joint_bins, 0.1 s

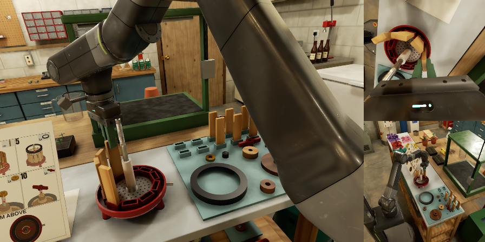R joints -39 46 60 0 74 -80, 576 332 175, 0 0 -100, 88 48 0, 11. Torso joints 514. Base. Camera -14 273 471, 88 -24 -41, -29 -96 -7

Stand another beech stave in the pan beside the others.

128 129 129 128 127 128 0 128 128 128 128
